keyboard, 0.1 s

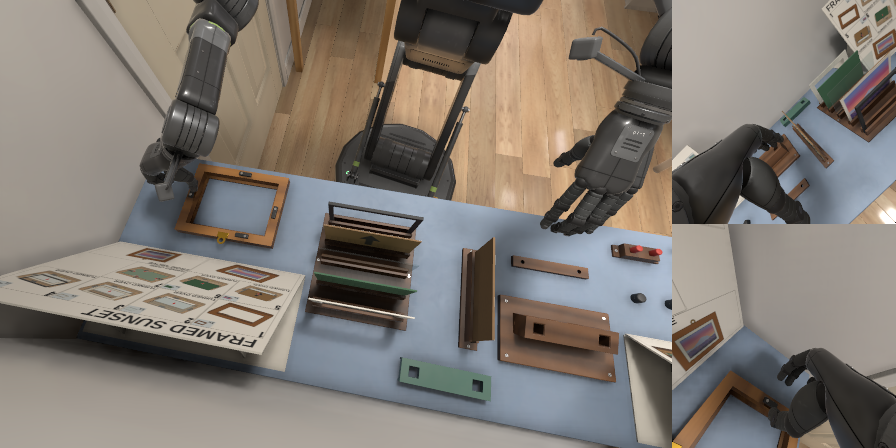R -329 609 315, 0 100 0, -99 0 17, 40, tips 15 19 124, 24 74 126, 6 74 125, -10 40 66, -21 39 59. L 353 454 225, 0 100 0, 35 0 94, 96, tips 15 12 123, 21 -106 124, 4 -106 125, -13 -107 122, -28 -104 102. Base. Camera 1446, 1 94 35, 100 -1 0

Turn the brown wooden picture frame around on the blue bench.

R> f1 x1
